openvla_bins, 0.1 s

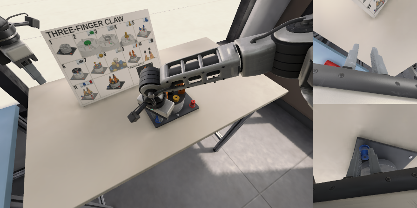R 6 49 540, 9 50 86, -84 -43 33, 17. L -373 -83 447, 0 62 78, 81 46 -37, 28. Base. Head 0 52. Camera 492, 0 -62 -78

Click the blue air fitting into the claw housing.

128 129 130 128 128 128 1 128 128 128 128 128 128 65 128 128 128 128 128
